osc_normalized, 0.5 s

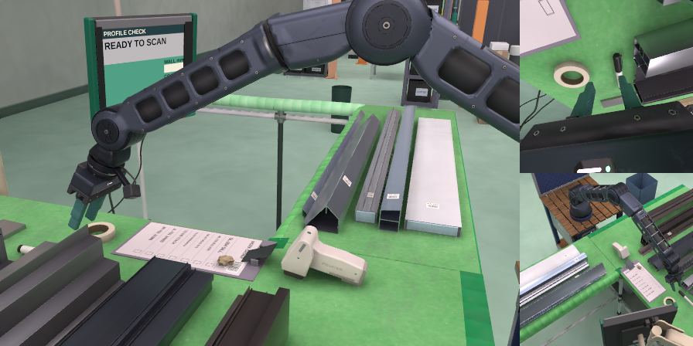R 1164 12 88, 45 7 -89, 0 100 8, 41. Camera 541 734 526, 30 -88 -36, -95 -32 0

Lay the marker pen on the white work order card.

[-0.019, 0.096, -0.025, 0.000, 0.000, 0.000, 0.25]
